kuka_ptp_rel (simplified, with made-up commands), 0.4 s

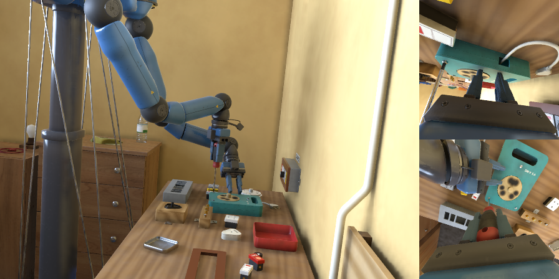R joints -47 29 73 0 -103 -168, 440 167 186, -1 -1 -100, 57 -82 0, 33. L joints 15 13 63 46 -80 -100, 527 174 60, 19 -68 -70, 96 26 1, 29. Torso joints 830. Base. Camera 532 -1525 489, -7 99 -14, 99 9 9

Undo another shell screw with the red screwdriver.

R: PTP_REL {A1 0.12, A2 -0.13, A3 0.91, A4 0.23, A5 -0.61, A6 23.93}
R: GRIP(0.0)
L: PTP_REL {A1 -0.01, A2 -0.06, A3 0.10, A4 -0.01, A5 -0.01, A6 0.02}
